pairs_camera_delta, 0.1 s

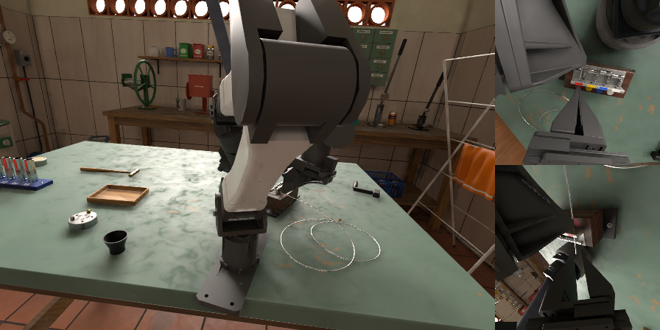R 44 45 611, 23 55 80, -46 79 -41, 15. L 90 58 597, -24 93 29, 58 -10 81, 0. Camera 301, 6 -94 -32

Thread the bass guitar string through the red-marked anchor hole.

R: position x=+5 y=+6 z=+2 rotation rx=+0.1 ry=+0.3 rz=+0.0 grip=+1 | L: position x=+0 y=+0 z=+0
